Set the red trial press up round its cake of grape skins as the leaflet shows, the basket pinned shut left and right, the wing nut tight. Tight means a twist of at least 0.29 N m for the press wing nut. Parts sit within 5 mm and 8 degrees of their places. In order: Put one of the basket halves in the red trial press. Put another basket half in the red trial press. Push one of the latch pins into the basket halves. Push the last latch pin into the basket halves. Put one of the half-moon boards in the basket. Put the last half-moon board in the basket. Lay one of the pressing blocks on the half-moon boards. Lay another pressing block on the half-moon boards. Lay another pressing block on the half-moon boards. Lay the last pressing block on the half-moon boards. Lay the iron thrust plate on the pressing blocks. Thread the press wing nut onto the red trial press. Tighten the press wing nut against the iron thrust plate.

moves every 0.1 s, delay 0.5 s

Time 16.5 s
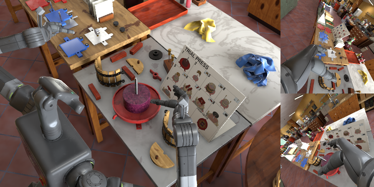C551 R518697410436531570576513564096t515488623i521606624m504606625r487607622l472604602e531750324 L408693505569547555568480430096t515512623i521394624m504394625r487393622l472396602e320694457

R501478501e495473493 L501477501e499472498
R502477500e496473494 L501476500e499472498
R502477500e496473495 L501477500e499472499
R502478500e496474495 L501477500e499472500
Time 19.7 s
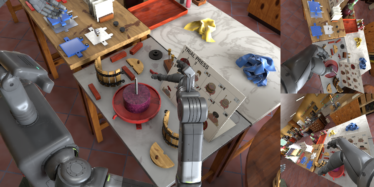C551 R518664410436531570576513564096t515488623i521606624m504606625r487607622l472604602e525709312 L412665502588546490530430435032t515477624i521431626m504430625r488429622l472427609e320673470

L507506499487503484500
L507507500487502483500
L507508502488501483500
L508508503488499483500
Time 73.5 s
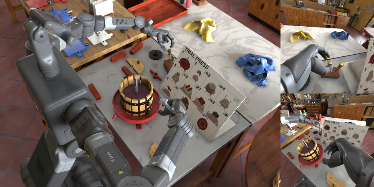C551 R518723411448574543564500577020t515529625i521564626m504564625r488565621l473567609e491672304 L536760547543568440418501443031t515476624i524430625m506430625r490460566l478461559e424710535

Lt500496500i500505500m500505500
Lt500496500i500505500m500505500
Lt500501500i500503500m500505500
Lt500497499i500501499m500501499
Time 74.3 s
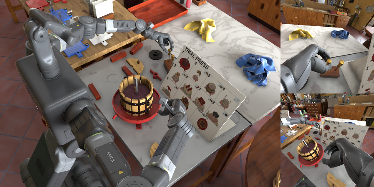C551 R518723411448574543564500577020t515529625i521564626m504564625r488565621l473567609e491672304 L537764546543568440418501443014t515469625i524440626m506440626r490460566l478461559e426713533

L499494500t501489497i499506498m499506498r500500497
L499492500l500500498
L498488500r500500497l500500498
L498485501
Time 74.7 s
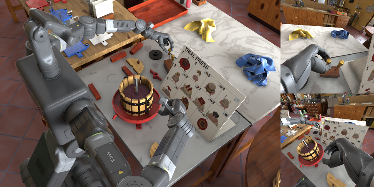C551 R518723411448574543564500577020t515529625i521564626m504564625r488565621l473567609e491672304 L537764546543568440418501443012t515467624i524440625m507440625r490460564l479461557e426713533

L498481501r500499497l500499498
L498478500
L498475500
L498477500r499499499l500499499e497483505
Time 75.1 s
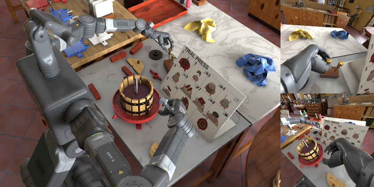C551 R518723411448574543564500577020t515529625i521564626m504564625r488565621l473567609e491672304 L537762546543568440418501443011t515467624i524440625m506441625r491460560l479461555e425712534

L499484500
hold
Lr500499499l500499499
hold
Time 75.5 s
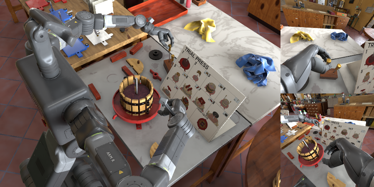C551 R518723411448574543564500577020t515529625i521564626m504564625r488565621l473567609e491672304 L537755546543568441418501443011t515467624i524440625m506441625r491459557l479460552e424708536

hold
L492489494500502500500
L485479487500505500500
L475473479501507500500
L467477471501509501500
L461479466501509501500e462477513
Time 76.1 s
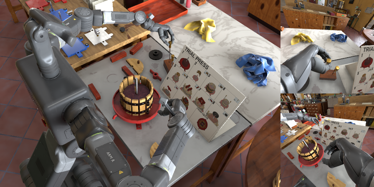C551 R518723411448574543564500577020t515529625i521564626m504564625r488565621l473567609e491672304 L537750546543568440418501443011t515467624i524440625m506441625r490458556l478458551e423704537

L459480463500510501500e464478511
L458480462500510501500
L458483460500510502500
L458480461501510501500
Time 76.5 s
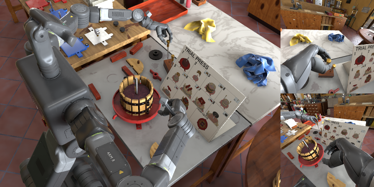C551 R518723411448574543564500577020t515529625i521564626m504564625r488565621l473567609e491672304 L532744542540568439415502447011t515467624i524440625m506441625r490458556l478458551e417699540

L458482461501510501500e467485502
L458483461500510501500e469485500
L459483461500510501500e471486499
L458487461501510502500e470495499
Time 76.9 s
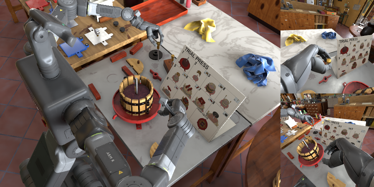C551 R518723411448574543564501577020t515529625i521564626m504564625r488565621l473567609e491673304 L516737528531569435409501458011t515467624i524440625m506441625r490458556l478458551e402691545

L459486462501510501500e471496498
L461488464501510501500
L465492467500509501500
L473497474500508501500
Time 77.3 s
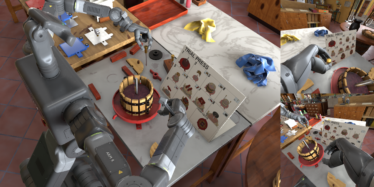C551 R518722411449574543564500577020t515529625i521564626m504564625r488565621l473567609e491672304 L500729512522571433405501469011t515467624i524440625m506441625r490458556l478458551e389684546

L481504481500507501500
L490506490
hold
hold
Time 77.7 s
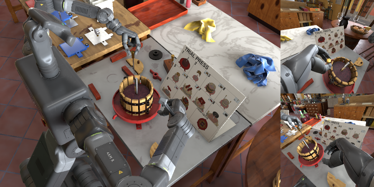C551 R518723411448574543564500577020t515529625i521564626m504564625r488565621l473567609e491672304 L484725497513572432402500481011t515467624i524440625m506441625r490458556l478458551e378682545

hold
hold
hold
hold
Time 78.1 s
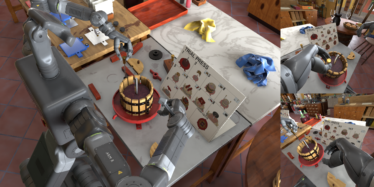C551 R518723411449574543564500577020t515529625i521564626m504564625r488565621l473567609e491672304 L475726489506572431401499490011t515467624i524440625m506441625r490458556l478458551e374683545

hold
hold
L501500501
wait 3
L500500501501500501500
L501501501502500501500
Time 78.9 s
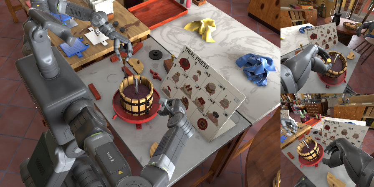C551 R518723411449574543564500577020t515529625i521564626m504564625r488565621l473567609e491672304 L475726489506572431400499490011t515467624i524440625m506441625r490458556l478458551e374684545

L501503501
L501505500
L500506500
L500505501
L500504501
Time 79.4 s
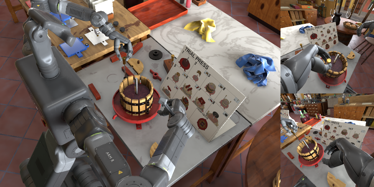C551 R518723411449574543564500577020t515529625i521564626m504564625r488565621l473567609e491672304 L475726489505573432401498490011t515467624i524440625m506441625r490458556l478458551e374683545

L500504501
L500505500
L500505500
L500505501
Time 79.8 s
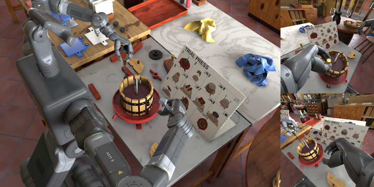C551 R518723411449574543564500577020t515529625i521564626m504564625r488565621l473567609e491672304 L475728489505573432401498490011t515467624i524440625m506441625r490458556l478458551e375683545

L500504501t500489497i499506498r500499500e501499500
L500503501e500497500
hold
hold
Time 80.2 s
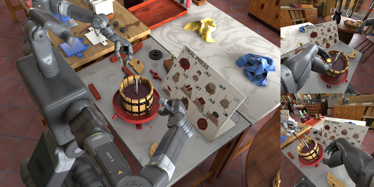C551 R518723411449574543564500577020t515529625i521564626m504564625r488565621l473567609e491672304 L475730489505573432401498490011t515467624i524440625m506441625r490458556l478458551e375684545

hold
hold
L500502500
L499506500
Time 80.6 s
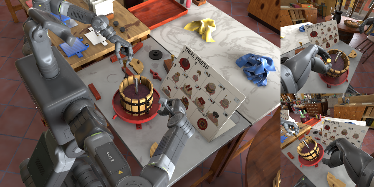C551 R518723411449574543564500577020t515529625i521564626m504564625r488565621l473567609e491672304 L475732489505573432401498490011t515467624i524440625m506441625r490457556l478458551e376684545

L499513500
L499518500500500499500
L500522500
L500522501
L500519501
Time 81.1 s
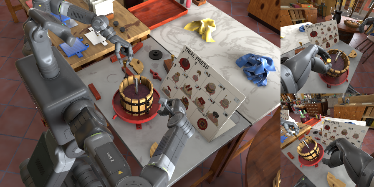C551 R518723411449574543564500577020t515529625i521564626m504564625r488565621l473567609e491672304 L475732489505573432401498490011t515467624i524440625m506441625r490457556l478458551e376684545

L500515501
L500511500
L500509501
L500509501
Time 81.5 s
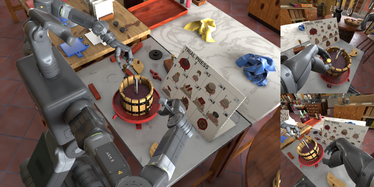C551 R518723411449574543564500577020t515529625i521564626m504564625r488565621l473567609e491672304 L475740489506573432400499490011t515467624i524440625m506441625r490457556l478458551e376687545

L500509501
L500509501
L499509501
L500508501
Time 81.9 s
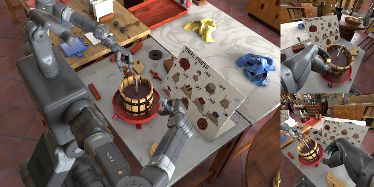C551 R518723411449574543564500577020t515529625i521564626m504564625r488565621l473567609e491672304 L475746489506573432400499490011t515467624i524440625m506441625r490457556l478458551e378689546

L500507500
L500505500
hold
hold
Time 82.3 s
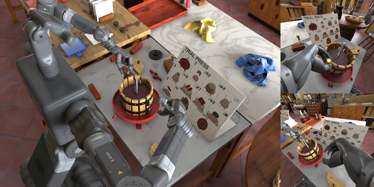C551 R518723411449574543564500577020t515529625i521564626m504564625r488565621l473567609e491672304 L475749489506573432400499490011t515467624i524440625m506441625r490457556l478458551e378691546

hold
hold
Lt500494498i499503499m500503498
Lt500499500i500501500m500501500
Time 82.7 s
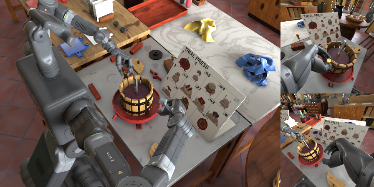C551 R518723411449574543564500577020t515529625i521564626m504564625r488565621l473567609e491672304 L475752489506573432400499490011t515467624i524440625m506441625r490457556l478458551e379692546

Lt500501500i500499500m500499500
Lt500501500i500498500m500498500
Lt500502500i500498500m500497500
L500496501t500503500i500497500m500497500e500496500
L500485501e497490500
L502472502m500497500r500501502l500501501
L511466508502499500500
L522467516505498500500r500502506l501502505
L535477526507496500500i500499500r500501504l500501503
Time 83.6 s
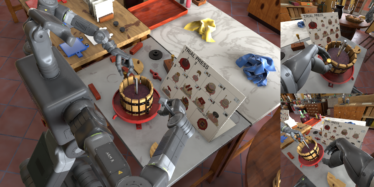C551 R518723411449574543564500577020t515529625i521564626m504564625r488565621l473567609e491672304 L475752489506573432400499490016t515469624i524438625m506438625r490457556l478458551e379692546

L543489532508496501500t500503500i500497500m500498500l501501505e533486500
L548498535508496501500t500505500i500495500m501496500r500500502l500501504e539489499
L549501536508496501500l501501504
L548504535508495500500r500500502
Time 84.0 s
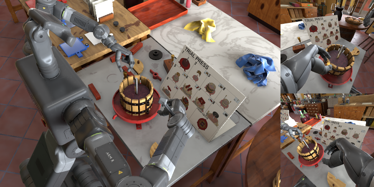C551 R518723411448574543564500577020t515529625i521564626m504564625r488565621l473567609e491672304 L476744490506574433401499490021t515471624i524436625m506435625r490458557l478459552e378688546

L547504535508495500500m500499500r500500502
L547505535508496500500e542502492
L547506536508496501500r500500502e543505490
L547508535508496501500r500501501e545506487
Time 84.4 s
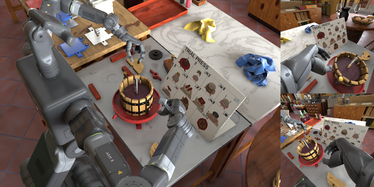C551 R518723411449574543564500577020t515529625i521564626m504564625r488565621l473567609e491672304 L492738502508580441401499485026t515474624i524433625m506433625r490459562l479461557e390683545

Re500500500 L547510535508495501500r500501501e546510484
L545511533508495500500e546511481
L542513530508496500500
L533519522508496501500
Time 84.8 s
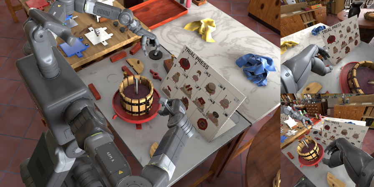C551 R518723411449574543564500577020t515529625i521564626m504564625r488565621l473567609e491672304 L511740515511586450402500480031t515476624i524431625m507430625r490459565l479461559e406683543

L524522514506497501500
L512516507504498500500
hold
hold
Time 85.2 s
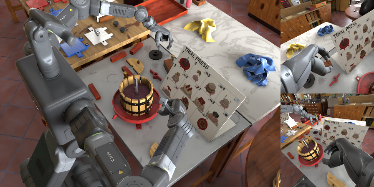C551 R518723411449574543564500577020t515529625i521564626m504564625r488565621l473567609e491672304 L530743529512591459403501474031t515476624i524430625m507430625r490460566l479461559e424687537

hold
hold
hold
hold
